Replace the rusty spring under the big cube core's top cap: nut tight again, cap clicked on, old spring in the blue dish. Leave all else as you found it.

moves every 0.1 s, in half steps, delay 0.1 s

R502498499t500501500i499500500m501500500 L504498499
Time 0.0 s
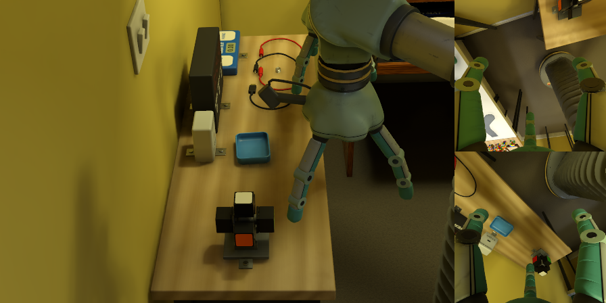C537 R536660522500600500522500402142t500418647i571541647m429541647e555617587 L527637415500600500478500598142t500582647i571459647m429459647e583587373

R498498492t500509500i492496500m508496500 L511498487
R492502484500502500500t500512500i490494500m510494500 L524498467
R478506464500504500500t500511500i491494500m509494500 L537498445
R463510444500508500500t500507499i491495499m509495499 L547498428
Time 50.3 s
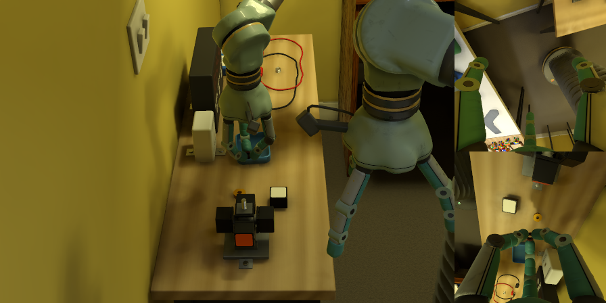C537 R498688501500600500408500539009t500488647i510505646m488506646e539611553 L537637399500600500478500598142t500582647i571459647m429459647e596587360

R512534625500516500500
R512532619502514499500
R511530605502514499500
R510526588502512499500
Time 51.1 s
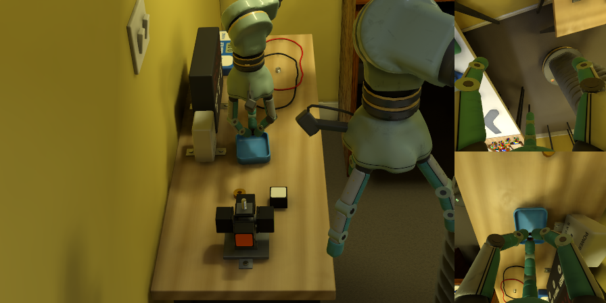C537 R500698531500600500414500551009t500488647i511505646m488506646e548615577 L537637399500600500478500598142t500582647i571459647m429459647e596588360

R503498505
hold
hold
hold
hold
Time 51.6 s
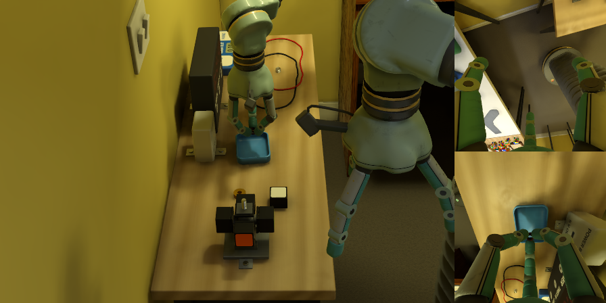C537 R500698532500600500414500551009t500488647i511505646m488506646e549616578 L537637399500600500478500598142t500582647i571459647m429459647e595588360

R502508499
R502518499
R502534499
R500542500
R500542500
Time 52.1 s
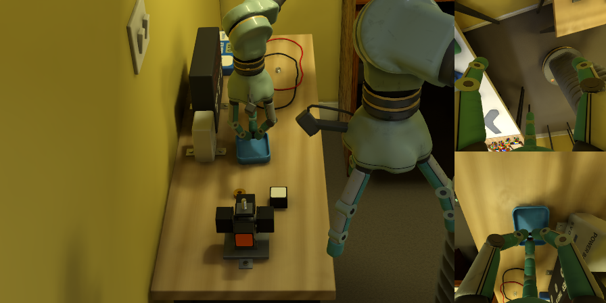C537 R500701532500600500414500551009t500488647i511505646m488506646e548617578 L537637399500600500478500598142t500582647i571459647m429459647e595588360

R502536499
R502526499
R502516499t501505498i496497498m503496498
R502508499t500502499i499499499m501499499
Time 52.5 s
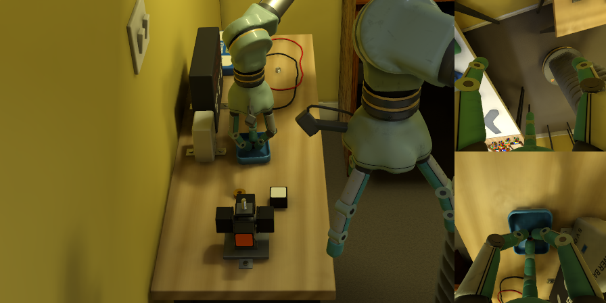C537 R500707532500600500414500552009t500488647i511505646m488506646e548621576 L537637399500600500478500598142t500582647i571459647m429459647e595588360

Rt500499500i501500500m499500500
Rt500498500i502501500m498501500
Rt500497500i503502500m497502500
Rm498501500
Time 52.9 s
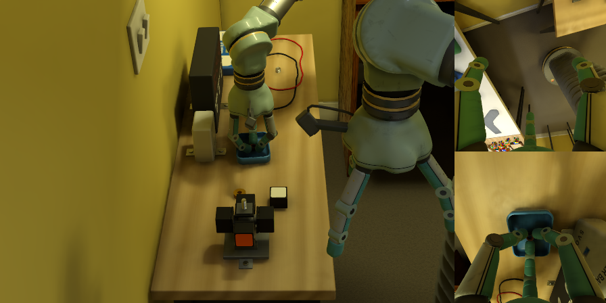C537 R500708532500600500414500552013t500486647i512506646m486507646e548622576 L537637399500600500478500598142t500582647i571459647m429459647e596588360

Rt500498500m499501500
Rt500498500
Ri501501500
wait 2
R502490499
R502482499t500497499i502502500m498502500
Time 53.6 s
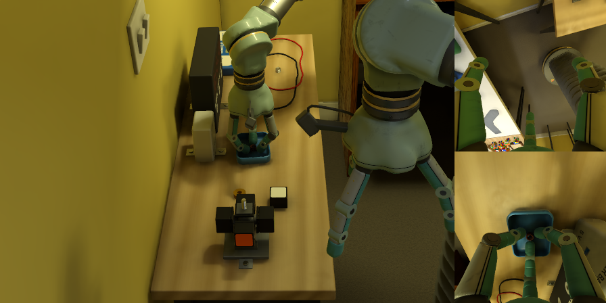C537 R500708532500600500414500551018t500483647i515508646m485508646e548622576 L537637399500600500478500598142t500582647i571459647m429459647e596588360

R502474499t500497499
R505468503t500498500
R508464514500502500500
R510460532500504500500
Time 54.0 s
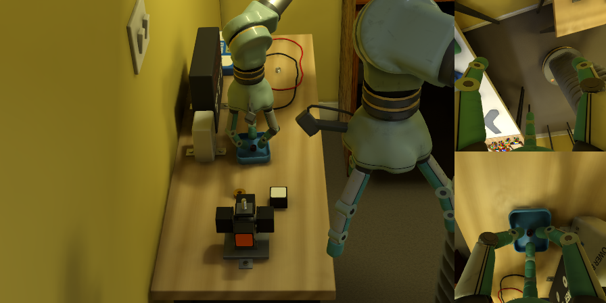C537 R500705532500600500414500552023t500480646i517510646m483510646e548620577 L537637399500600500478500598142t500582647i571459647m429459647e596588360

R515464558500506500500
R519472582500508500500
R525480603500510500500
R528484617500512500500
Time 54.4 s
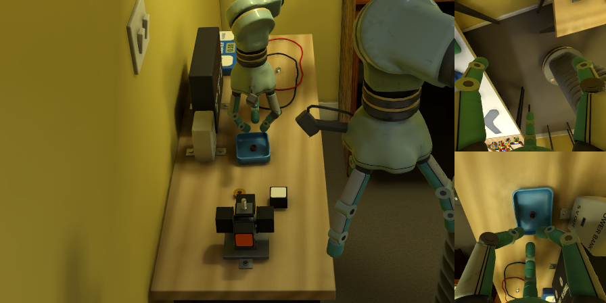C537 R502700541500600500416500554024t500480647i517510646m483510646e552617583 L537637399500600500478500598142t500582647i571459647m429459647e596588360

R531488626500514500500
R532492630500514500500
R532494632500514500500
R532496632500514500500
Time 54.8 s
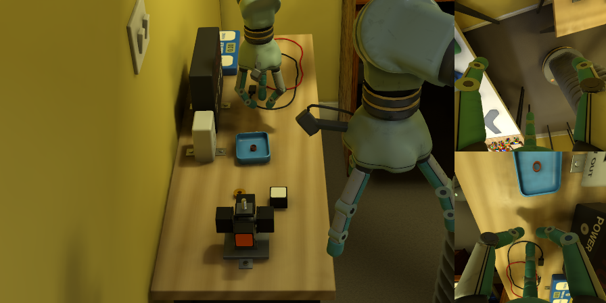C537 R506698561500600500420500560024t500480647i517510646m483510646e561615596 L537637399500600500478500598142t500582647i571459647m429459647e596588360

R530496633500514500500
R530496633500514500500
R532498632502514499500
R532498632502514499500
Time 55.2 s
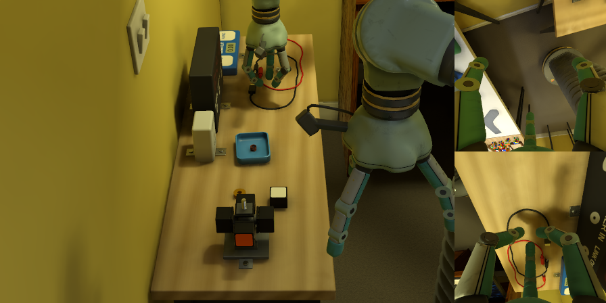C537 R511698582500600500425500566024t500480647i517510646m483510646e572615605 L537637399500600500478500598142t500582647i571459647m429459647e595588360

R531500628502514499500
R529500621500514500500
R528500606500512500500
R524498591500510500500
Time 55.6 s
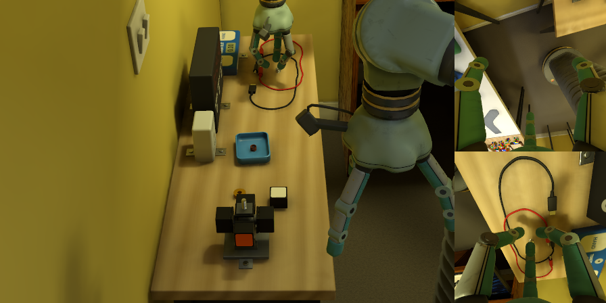C537 R515699603500600500430500572024t500480647i517510646m483510646e581616611 L537637399500600500478500598142t500582647i571459647m429459647e595588360

R517498566
R512498545
R508498523
R505496511502502501500
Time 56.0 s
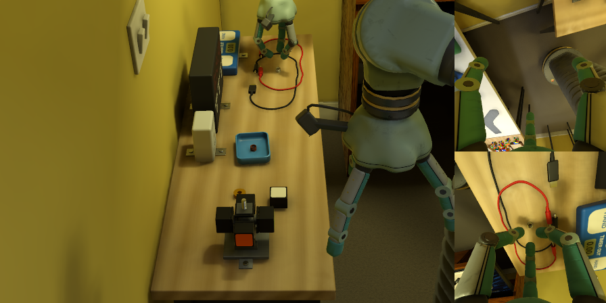C537 R518699613500600499433501574024t500480647i517510646m483510646e584617614 L537637399500600500478500598142t500582647i571459647m429459647e595588360

hold
hold
R504496499500500500500
hold
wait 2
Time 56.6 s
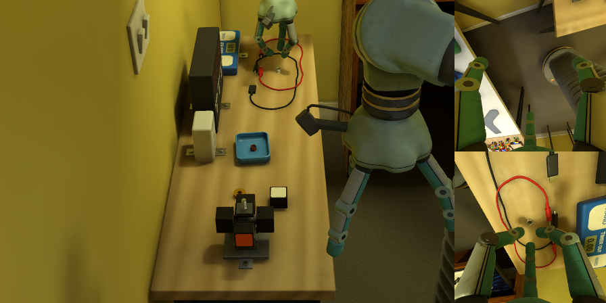C537 R518699614500600500433500575024t500480647i517510646m483510646e585617614 L537637399500600500478500598142t500582647i571459647m429459647e595588360

hold
hold
hold
R501496496
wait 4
R503506497
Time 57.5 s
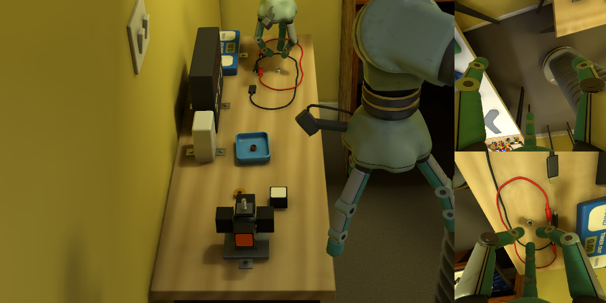C537 R518699614500600500433500575024t500480647i517510646m483510646e585617614 L537637399500600500478500598142t500582647i571459647m429459647e595588360

R502518493
R501532489
R499540488
R499542490
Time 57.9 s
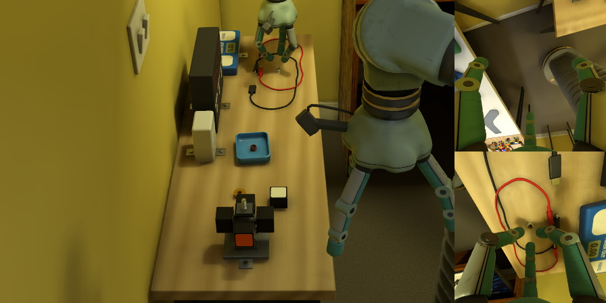C537 R518703613500600500433500574024t500480647i517510646m483510646e584617613 L537637399500600500478500598142t500582647i571459647m429459647e595588360

R500538492
R501528496
R501518498
hold
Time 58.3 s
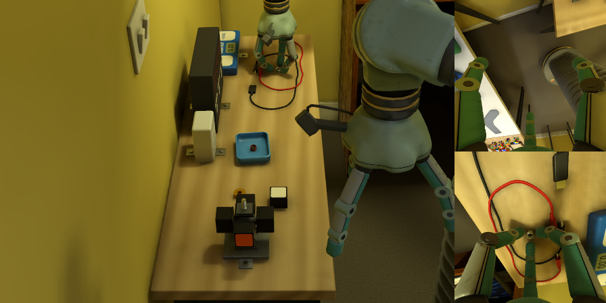C537 R517709612500600500433500575024t500480647i517510646m483510646e582620612 L537637399500600500478500598142t500582647i571459647m429459647e595588360

hold
hold
Rt500504500i497498500m503498500
Rt500505500m504497500
Rt500505500i496498500
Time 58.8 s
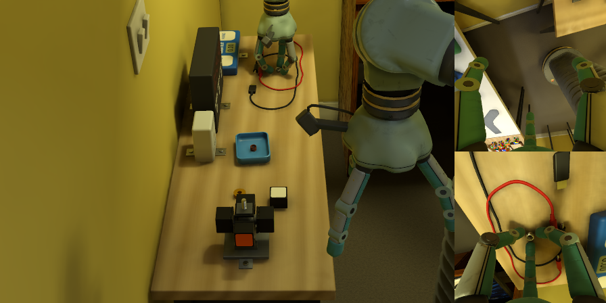C537 R517710612500600500433500575020t500482647i516509646m484509647e581620612 L537637399500600500478500598142t500582647i571459647m429459647e595588360

Rt500505500i496498500m504497500
Rt500505500i496498500m504498500
Rt500505500i496498500m504498500
Rt500501499i499499499m502499499
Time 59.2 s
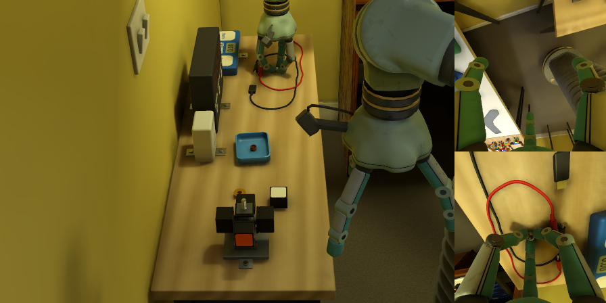C537 R517710612500600500433500575011t500488647i512507647m488507647e581620612 L537637399500600500478500598142t500582647i571459647m429459647e595588360

R504500499t500503498i495497497m506497497
Rt500505497i493496496m508496496
R503494497m507496496
R502486499i494496497
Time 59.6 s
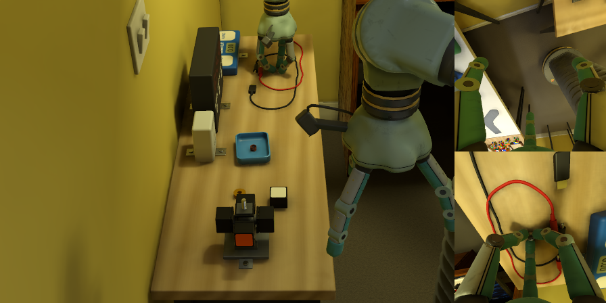C537 R517710612500600500433500575009t500488646i511507646m489506646e581620612 L537637399500600500478500598142t500582647i571459647m429459647e595588360

R502480499
R502472499m506497497
R503468497
R503468497
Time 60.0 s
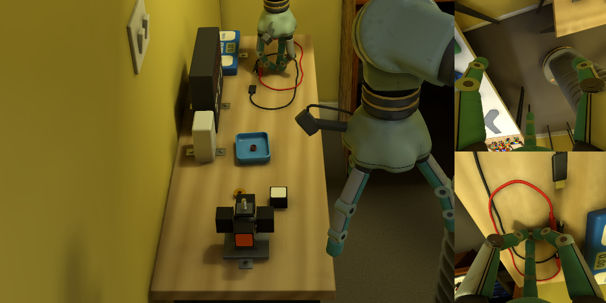C537 R517707612500600500433500574009t500488646i511506646m489506646e582620612 L537637399500600500478500598142t500582647i571459647m429459647e595588360

R504476499
R502484499
hold
hold
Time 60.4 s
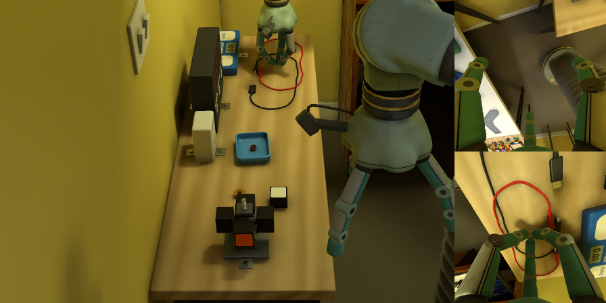C537 R517704612500600500433500575009t500488646i511506646m489506646e583618613 L537637399500600500478500598142t500582647i571459647m429459647e595588360

hold
R500494485500498500500
R498490468500496500500
R492484438500490500500
R489480410500486500500e476488486
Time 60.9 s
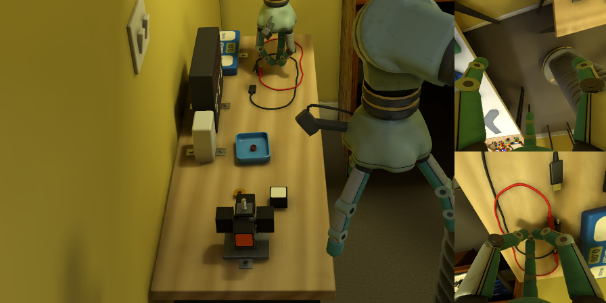C537 R517704611500600500433500574009t500488646i511506646m489506646e583618613 L537637399500600500478500598142t500582647i571459647m429459647e595588360

R485476386500482500500e468486479
R483472370500480500500e453486471
R482470360500478500500
R481470356500478500500
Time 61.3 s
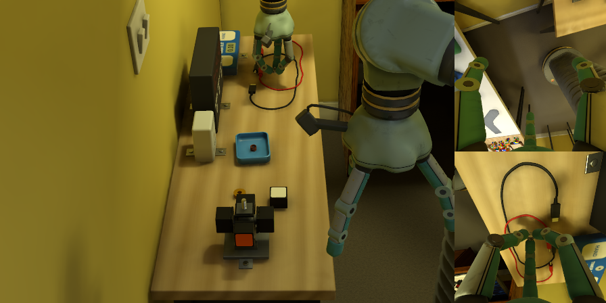C537 R515701595500600500427500568009t500488646i511506646m489506646e579616610 L537637399500600500478500598142t500582647i571459647m429459647e595588360

R481470354500476500500 L504498499
R483470354498476501500
R483470354498476501500
R483470354498478501500
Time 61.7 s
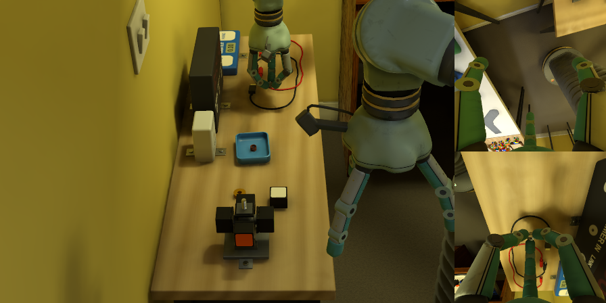C537 R511697572500600500419500558009t500488646i511506646m489506646e570615604 L537637399500600500478500598142t500582647i571459647m429459647e595588360

R481470354500478500500
R481472354500476500500
R481472354500476500500
R483472354500476500500
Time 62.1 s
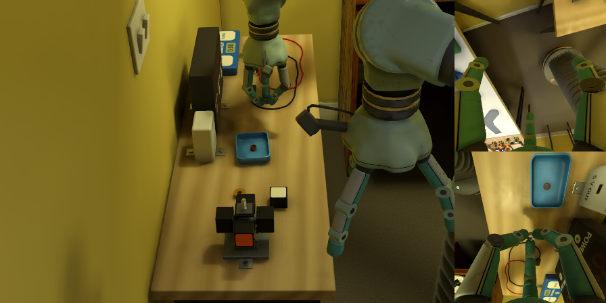C537 R508693549500600500412500547009t500488646i511506646m489506646e559613593 L537637399500600500478500598142t500582647i571459647m429459647e595588360

R483472354500476500500
R483472354500478500500
R481474354498478501500
R481474354499478502500
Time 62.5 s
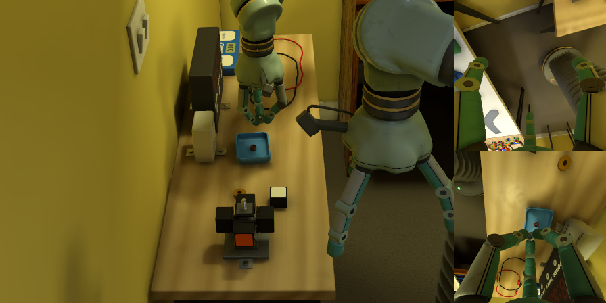C537 R504689526501600500406500535009t500488646i511506646m489506646e549611578 L537637399500600500478500598142t500582647i571459647m429459647e596588360

R481474354499476502500
R483474354501476502500
R483474354500476500500
R483476354500476500500
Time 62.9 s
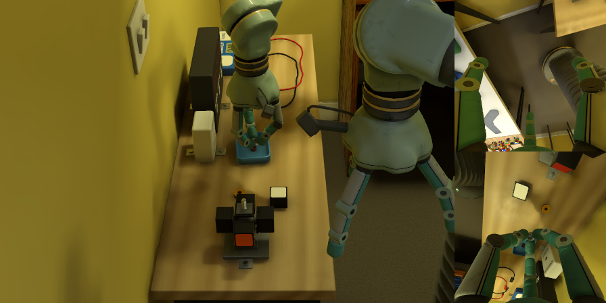C537 R501685503500600500403500523009t500488646i511506646m489506646e541609559 L537637399500600500478500598142t500582647i571459647m429459647e596588360

R482478358498478501500
R484480366498478501500
R485484380498480501500
R488488398501484502500
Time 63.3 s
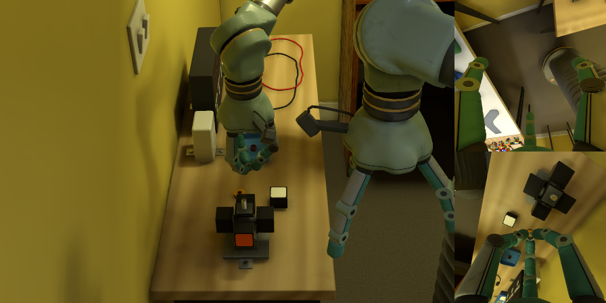C537 R497682480500600500401500511009t500488646i511506646m489506646e537608537 L537637399500600500478500598142t500582647i571459647m429459647e596588360

R493494423501488502500
R495500450501492502500
R499500473
hold
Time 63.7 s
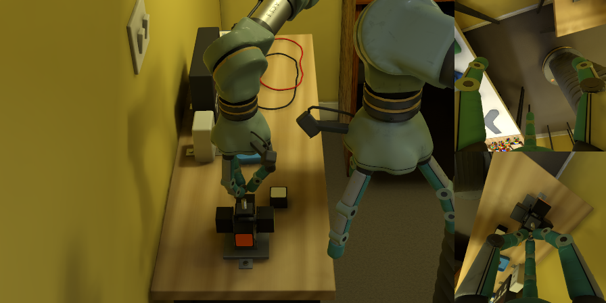C537 R495681466500600500400500503009t500488646i511506646m489506646e538609521 L537637399500600500478500598142t500582647i571459647m429459647e596587360

hold
hold
hold
hold
Rm505497498
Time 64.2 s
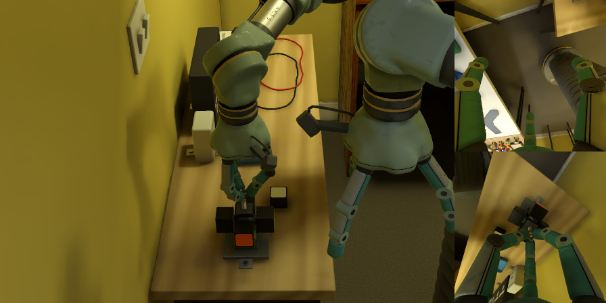C537 R495681464500600500400500502009t500488646i511506646m489506646e538609519 L537637399500600500478500598142t500582647i571459647m429459647e596588360

R502498506
R502500508
hold
hold
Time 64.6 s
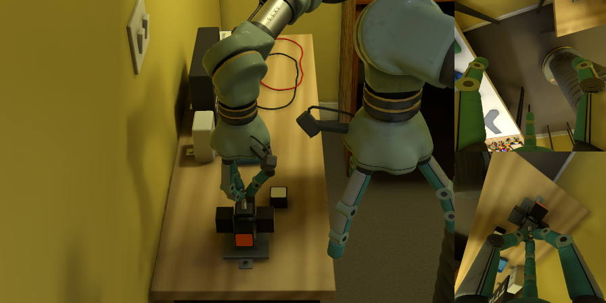C537 R495681464500600500400500502009t500488646i511506646m489506647e538609520 L537637399500600500478500598142t500582647i571459647m429459647e596588360

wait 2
R503500503
R503504503
R502510501
R504514501
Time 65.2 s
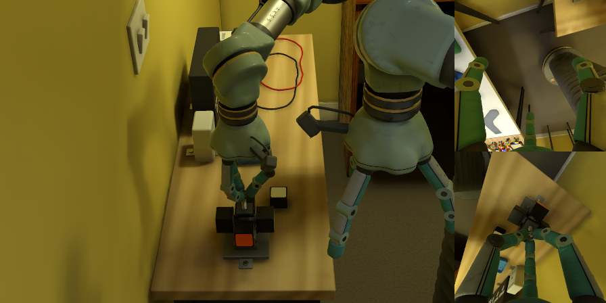C537 R495682465500600500400500502009t500488646i511506646m489506647e538610520 L537637399500600500478500598142t500582647i571459647m429459647e596588360

R504518501
R505518503
R503518503
R503518503
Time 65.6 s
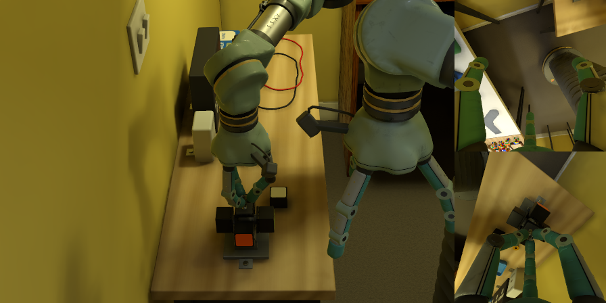C537 R495685465500600500400500502009t500488646i511506646m489506647e538612520 L537637399500600500478500598142t500582647i571459647m429459647e596588360

R503514503
R503512503t500503498i496497497m505497497
Rt500501499i499499499m502499499
Rt500499500i501500500m499500500
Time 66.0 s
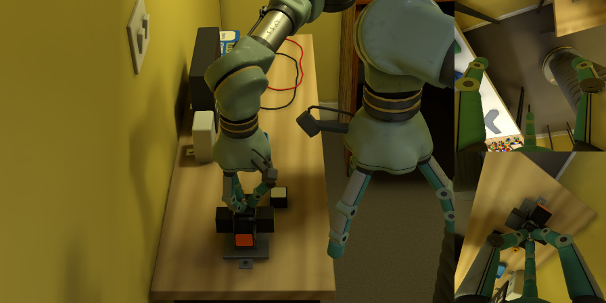C537 R495688465500600500400500502009t500488646i511506646m489506646e538613519 L537637399500600500478500598142t500582647i571459647m429459647e596588360

Rt500498500i502501500m498501500
Rt500497500i503502500m497502500
Rt500496500i504502500m496503500
Rt500496500i503502500
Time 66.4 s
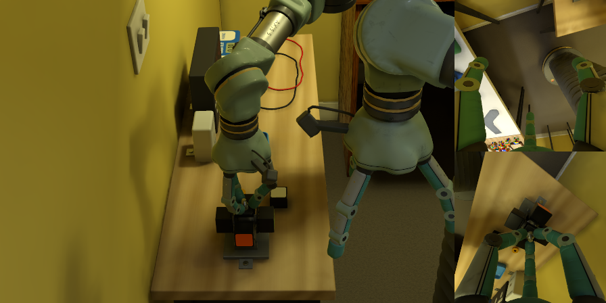C537 R495688465500600500400500502015t500485646i514508646m486507647e538614519 L537637399500600500478500598142t500582647i571459647m429459647e596588360

hold
hold
Ri501500501
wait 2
R502486501t500493500i505503500m495503500
R503474503
